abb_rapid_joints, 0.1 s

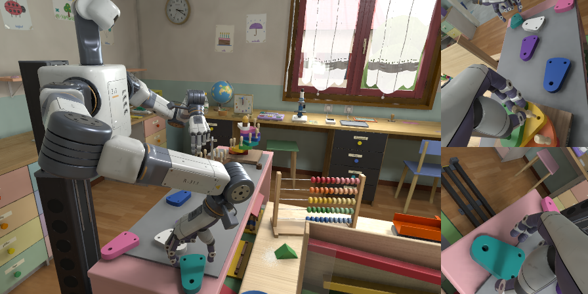R joints 86 60 -108 86 105 -99 -160, 435 -401 856, 4 6 -100, -100 -8 -4, 69, tips 15 5 124, 24 89 125, 6 89 126, -10 40 66, -22 39 60. L joints 41 44 -43 132 74 -79 -6, 384 80 962, 1 -3 -100, -25 97 -3, 5, tips 16 -36 124, 24 -54 126, 6 -56 125, -10 -43 56, -22 -42 51. Torso joints 694. Base. Camera 513 -939 1322, -3 95 -32, 100 3 1
T_ROB_R: MoveAbsJ [86.0,59.6,-108.3,86.5,104.7,-99.3,-160.0], vmax, fine, tool0;
T_ROB_R: g_MoveTo 68.8;
T_ROB_R: Set_thumb [15.1,5.0,124.3];
T_ROB_R: Set_index [24.0,88.6,125.1];
T_ROB_R: Set_middle [5.8,88.9,125.7];
T_ROB_R: Set_ring [-10.1,39.7,66.4];
T_ROB_R: Set_little [-21.5,39.3,59.9];
T_ROB_L: MoveAbsJ [41.0,44.2,-42.6,132.1,73.6,-78.6,-6.5], vmax, fine, tool0;
T_ROB_L: g_MoveTo 4.6;
T_ROB_L: Set_thumb [15.9,-35.6,123.9];
T_ROB_L: Set_index [24.1,-54.1,125.5];
T_ROB_L: Set_middle [5.9,-56.5,124.7];
T_ROB_L: Set_ring [-9.9,-43.0,56.2];
T_ROB_L: Set_little [-22.2,-41.9,51.4];
Set_torso [694.4];
Set_base [0.0,0.0,0.0];

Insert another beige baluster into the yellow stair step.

T_ROB_R: MoveAbsJ [85.4,59.4,-108.3,86.3,104.5,-98.7,-160.2], vmax, fine, tool0;
T_ROB_R: Set_thumb [15.0,4.6,124.3];
T_ROB_R: Set_index [24.0,88.7,125.1];
T_ROB_R: Set_middle [5.8,88.7,125.7];
T_ROB_R: Set_ring [-10.1,39.8,66.5];
T_ROB_R: Set_little [-21.3,39.3,59.9];
T_ROB_L: MoveAbsJ [41.0,44.1,-42.9,132.0,73.3,-78.6,-6.5], vmax, fine, tool0;
T_ROB_L: g_MoveTo 0.0;
T_ROB_L: Set_thumb [16.8,-42.6,122.0];
T_ROB_L: Set_index [23.2,-50.8,124.4];
T_ROB_L: Set_middle [6.3,-51.8,123.1];
T_ROB_L: Set_ring [-10.1,-42.4,55.9];
T_ROB_L: Set_little [-21.9,-41.9,51.6];
Set_base [0.1,0.0,0.0];
